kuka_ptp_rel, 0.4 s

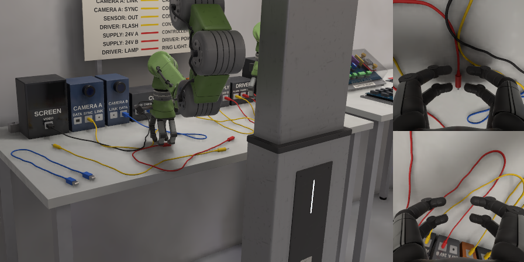R joints 28 -19 79 51 58 -145 -85, 438 -391 73, 0 0 -100, -42 91 0, 40, tips 18 -28 131, 18 28 130, -18 28 131, -18 -28 131. L joints -16 -57 85 74 135 127 -45, 346 123 11, 0 0 -100, 97 -26 0, 23, tips 19 20 131, 18 -19 130, -18 -18 130, -18 19 130. Torso joints 725. Base. Camera -959 972 551, 76 -57 -30, -60 -80 2

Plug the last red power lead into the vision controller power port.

R: PTP_REL {A1 0.02, A2 -0.11, A3 0.07, A4 0.07, A5 0.03, A6 -0.03, A7 0.01}
R: GRIP(40.8)
L: PTP_REL {A1 2.74, A2 0.84, A3 -1.59, A4 -0.66, A5 1.27, A6 -2.13, A7 -1.62}
L: GRIP(13.0)
L: SET_thumb({thumb_x -0.4, thumb_y -3.8, thumb_z -1.1})
L: SET_index({index_x 0.0, index_y 4.1, index_z -1.3})
L: SET_middle({middle_x 0.0, middle_y 3.3, middle_z -1.5})
L: SET_ring({ring_x 0.0, ring_y -3.3, ring_z -1.5})
